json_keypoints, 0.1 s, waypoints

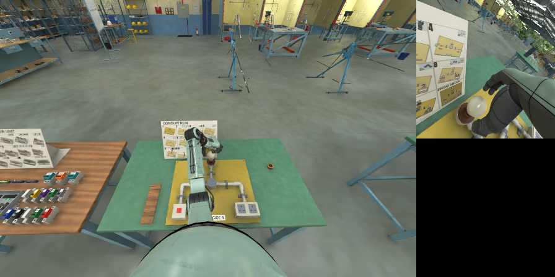R 717 -22 154, 1 0 -100, 41 -91 0, 80, tips 19 6 149, 31 106 150, 9 106 150, -13 48 80. Base. Head 0 45. Camera 112 0 891, 71 0 -71, 0 -100 0
{"arm": {"points": [716.4, -21.8, 274.3, 696.5, 24.1, 154.2, 738.1, -67.3, 154.4], "thumb": [19.4, 6.2, 148.9], "index": [30.9, 105.7, 150.1], "middle": [8.5, 105.6, 149.7], "ring": [-13.3, 48.4, 79.8]}, "base": [0.0, 0.0, 0.000], "head": [-0.001, 0.784]}

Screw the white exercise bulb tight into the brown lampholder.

{"arm": {"points": [686.7, -21.6, 344.3, 665.9, 24.1, 224.2, 708.7, -67.2, 224.4], "thumb": [19.8, 5.9, 148.9], "index": [30.8, 106.6, 150.1], "middle": [8.5, 105.8, 149.7], "ring": [-13.3, 48.3, 79.2]}, "base": [-0.8, 0.0, 0.000], "head": [0.001, 0.788]}
